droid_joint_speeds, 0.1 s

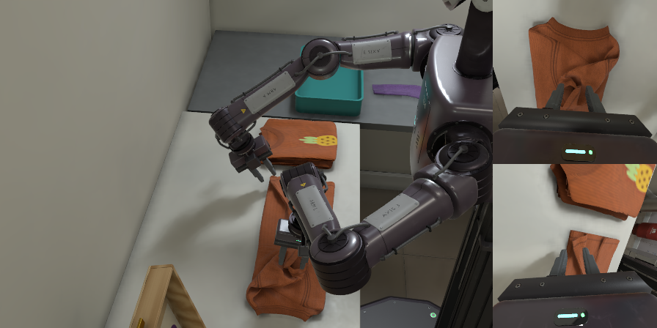R joints 86 -3 -139 39 -85 45 14, 502 -165 54, -46 -16 -88, -82 -30 48, 30. L joints 77 46 -100 119 -74 -25 71, 392 156 69, 14 0 -99, 99 2 14, 42. Torso joints 767. Base. Camera 328 1131 1245, 13 -74 -66, -99 -17 -1

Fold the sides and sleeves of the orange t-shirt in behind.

[-0.04, 0.01, 0.04, -0.01, 0.02, -0.05, 0.02, 0.73, 0.14, -0.04, -0.14, 0.01, 0.06, 0.06, 0.06, 0.59, -0.011, 0.000, 0.000, 0.00]
